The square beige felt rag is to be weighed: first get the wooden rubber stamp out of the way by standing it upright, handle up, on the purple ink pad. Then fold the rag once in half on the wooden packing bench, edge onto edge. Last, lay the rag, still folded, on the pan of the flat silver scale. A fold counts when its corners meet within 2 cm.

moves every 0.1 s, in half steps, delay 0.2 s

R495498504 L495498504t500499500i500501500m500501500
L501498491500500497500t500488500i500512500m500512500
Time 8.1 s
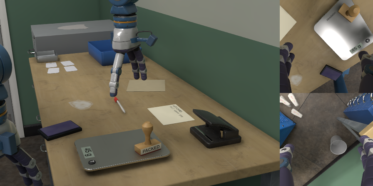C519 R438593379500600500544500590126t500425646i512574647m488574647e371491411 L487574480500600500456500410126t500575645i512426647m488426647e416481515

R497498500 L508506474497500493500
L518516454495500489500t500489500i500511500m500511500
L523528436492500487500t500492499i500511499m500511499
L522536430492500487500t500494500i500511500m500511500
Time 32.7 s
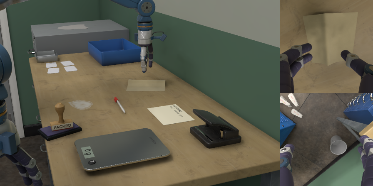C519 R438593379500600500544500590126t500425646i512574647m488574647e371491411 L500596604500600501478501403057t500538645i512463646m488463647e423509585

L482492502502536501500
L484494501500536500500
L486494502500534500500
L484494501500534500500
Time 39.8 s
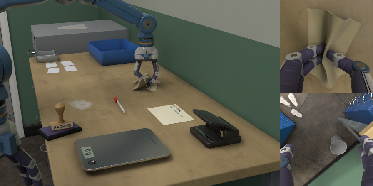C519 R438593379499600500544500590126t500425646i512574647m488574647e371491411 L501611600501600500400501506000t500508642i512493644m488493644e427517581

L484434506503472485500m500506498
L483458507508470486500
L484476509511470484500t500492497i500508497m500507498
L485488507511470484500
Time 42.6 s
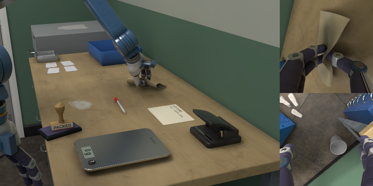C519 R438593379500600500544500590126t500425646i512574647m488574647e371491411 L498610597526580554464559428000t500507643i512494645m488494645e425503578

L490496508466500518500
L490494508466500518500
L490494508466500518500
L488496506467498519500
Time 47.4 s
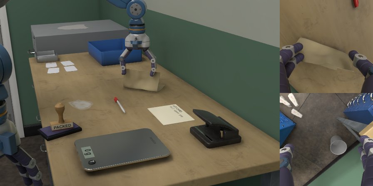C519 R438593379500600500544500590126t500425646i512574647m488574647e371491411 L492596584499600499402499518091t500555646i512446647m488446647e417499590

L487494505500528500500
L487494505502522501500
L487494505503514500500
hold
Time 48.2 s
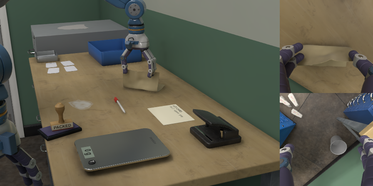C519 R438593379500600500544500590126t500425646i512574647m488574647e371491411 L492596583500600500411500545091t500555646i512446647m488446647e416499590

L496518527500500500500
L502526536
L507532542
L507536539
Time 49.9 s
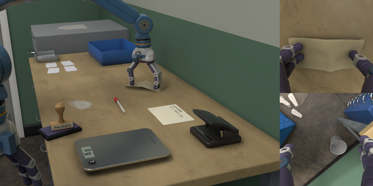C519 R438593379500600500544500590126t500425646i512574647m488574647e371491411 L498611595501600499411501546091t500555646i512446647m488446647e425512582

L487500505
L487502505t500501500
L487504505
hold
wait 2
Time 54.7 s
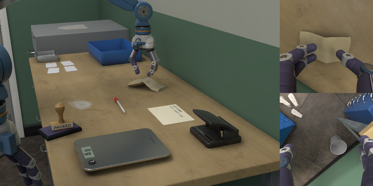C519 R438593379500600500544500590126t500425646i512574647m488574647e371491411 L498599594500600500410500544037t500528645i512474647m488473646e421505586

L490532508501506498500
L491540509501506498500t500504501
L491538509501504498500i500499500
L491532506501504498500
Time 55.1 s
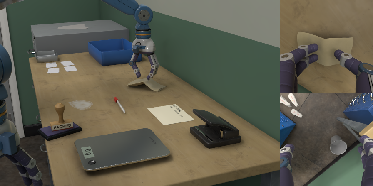C519 R438593379500600500544500590126t500425646i512574647m488574647e371491411 L498604595500600500411500546033t500526645i512475647m488475646e423507585

L489518505
L489504505
L487500505502500501500
Lm500498500
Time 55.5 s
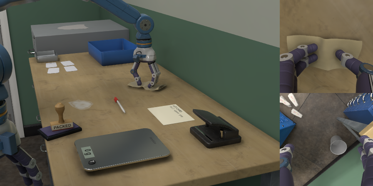C519 R438593379500600500544500590126t500425646i512574647m488574647e371491411 L499611596501600500413501549034t500527646i512475646m488475646e426512582

Li500498501
Lm500498501
Lm500498501
Lt500499500i500499501m500499501
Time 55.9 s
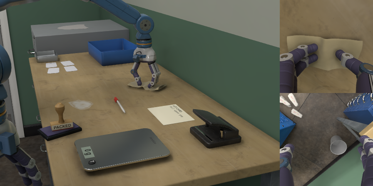C519 R438593379500600500544500590126t500425646i512574647m488574647e371491411 L499611596501600500413501550035t500527646i512475646m488475646e426513581

Lt500495500i500504501m500504501
hold
Lt500495500i500505500m500505500
Lt500495500i500505500m500506500
Lt500495500i500505500m500506500
Lt500494500i500505500
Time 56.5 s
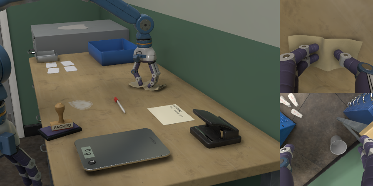C519 R438593379500600500544500590126t500425646i512574647m488574647e371491411 L500611595501600500413501550028t500523646i512478647m488478647e426513581

Lt500494500i500505500m500505500
L485502507t500494500i500505500m500506500
Lt500494499i500505500
Lt500494499i500504500m500506500
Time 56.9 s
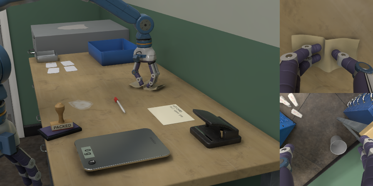C519 R438593379500600500544500590126t500425646i512574647m488574647e371491411 L499611595501600500413501550019t500519646i512483646m488482647e426513581

Lt500494499i500504500m500506499
Lt500494500i500504501m500506500
L484500506t500494500i500504501m500501500
Lt500499499i500505500
Lt500497498i500502499m500502499
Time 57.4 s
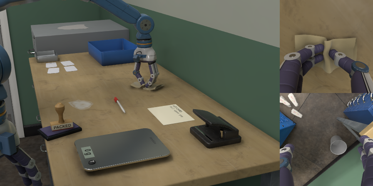C519 R438593379500600500544500590126t500425646i512574647m488574647e371491411 L500611595501600500413501550008t500513647i512488647m488487647e426513581

Lt500490496i500506498m500508498
Lt500484493i500510496m500512496
Lt500480491i500513494m500515494
Li500512495
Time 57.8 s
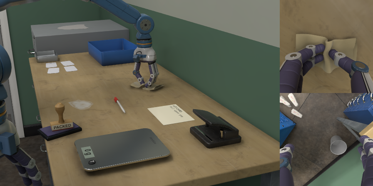C519 R438593379500600500544500590126t500425646i512574647m488574647e371491411 L500611595501600500413501550006t500512646i512489646m488488647e426513581

L485502507m500512495
hold
hold
L489492505
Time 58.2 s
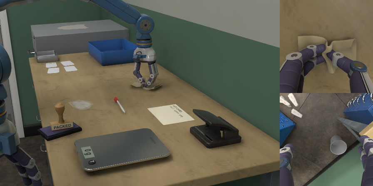C519 R438593379500600500544500590126t500425646i512574647m488574647e371491411 L499611596501600500413501550000t500509645i512492645m488492645e426513581

L487478505
L484462506
L482436505
L484416499
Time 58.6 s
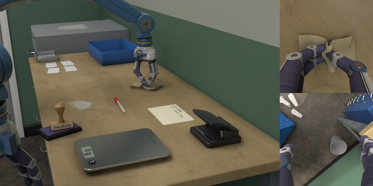C519 R438593379499600500544500590126t500425646i512574647m488574647e371491411 L500609596501600500413500550000t500508645i512492645m488492645e426512582

L484416481
L482430460502500501500
L479458436500508503500
L478482416499516502500
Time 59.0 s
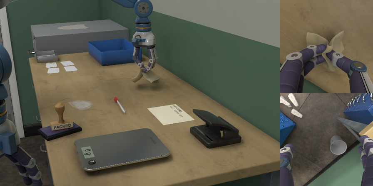C519 R438593379500600500544500590126t500425646i512574647m488574647e371491411 L499594592501600500413501550000t500508645i512492645m488492645e421503586

L479492405500518500500
L478496402502516501500
L477498401499516502500
L478500402499516502500
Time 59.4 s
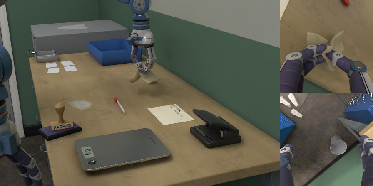C519 R438593379500600500544500590126t500425646i512574647m488574647e371491411 L497591575501600501419500558000t500508645i512492645m488492645e420495582

L481498401500516500500
L482498400498516499500
L482500400497514500500
L482500400499514502500
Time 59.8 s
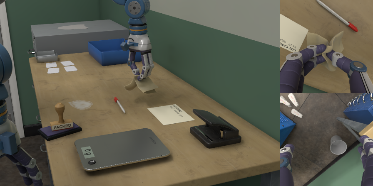C519 R438593379500600500544500590126t500425646i512574647m488574647e371491411 L494591549501600501428500569000t500508645i512492645m488492645e423488569

L484498398498516499500
L484498401498516499500
L485498399497516500500
L486500395497516500500
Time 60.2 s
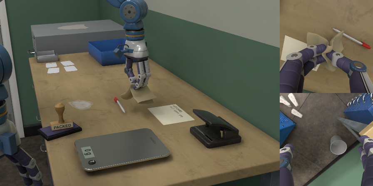C519 R438593379500600500544500590126t500425646i512574647m488574647e371491411 L492591527501600501437499577000t500508645i512492645m488492645e424484551

L485500396497516500500
L485498396497516500500
L486498395498516499500
L485498396498516499500
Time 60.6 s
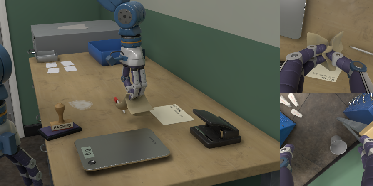C519 R438593379500600500544500590126t500425646i512574647m488574647e371491411 L489591504500600501446499584000t500508645i512492645m488492645e424484532

L484496398497516500500
L484498398497516500500
L483500402497516500500
L479502415499514502500
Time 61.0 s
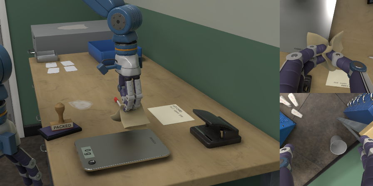C519 R438593379500600500544500590126t500425646i512574647m488574647e371491411 L487591481500600501457499590000t500508645i512492645m488492645e421489515

L480502437499512502500
L482502463499508502500
L485502487
hold
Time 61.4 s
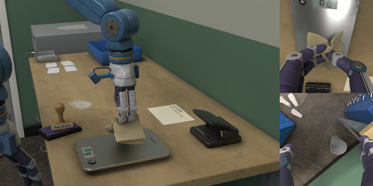C519 R438593379500600500544500590126t500425646i512574647m488574647e371491411 L485592464499600502466498594000t500508645i512492645m488492645e418496503

hold
hold
L484506509500500503500
hold
L482514512
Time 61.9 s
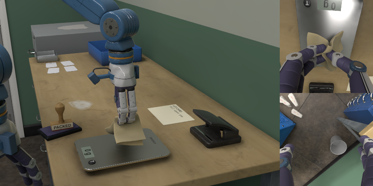C519 R438593379500600500544500590126t500425646i512574647m488574647e371491411 L485591462500600501466499594000t500508645i512492645m488492645e418498502

L482526512
L482536512
L483542510500502503500
L481544509
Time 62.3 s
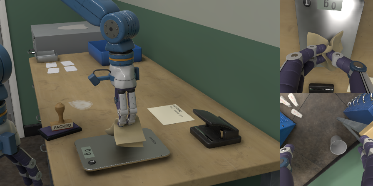C519 R438593379500600500544500590126t500425646i512574647m488574647e371491411 L485592462500600500466500594000t500508645i512492645m488492645e418499502

L480544511
L481540509
L480536511
L480526511
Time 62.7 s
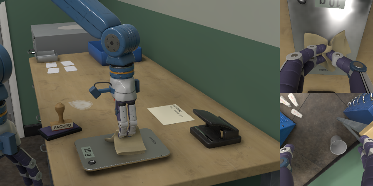C519 R438593379500600500544500590126t500425646i512574647m488574647e371491411 L485601462499600500467500594000t500508645i512492645m488492645e420503501

hold
hold
hold
L479508512
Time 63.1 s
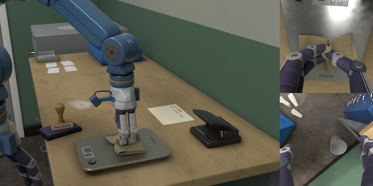C519 R438593379500600500544500590126t500425646i512574647m488574647e371491411 L485606462500600500467500594000t500508645i512492645m488492645e421506501

Lt500488494i500508497m500507498
Lt500499498i500499499m500498500
Lt500511500i500489501m500488501
Lt500515500i500485501m500485501
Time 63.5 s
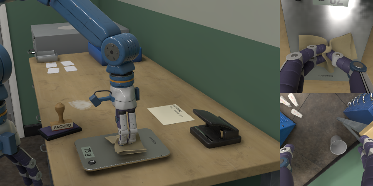C519 R438593379500600500544500590126t500425646i512574647m488574647e371491411 L485606462500600500467500594000t500508645i512492645m488492645e420506501

Lt500516501i500485501m500485501
Lt500509501i500492501m500492501
Lt500503501m500497501
hold
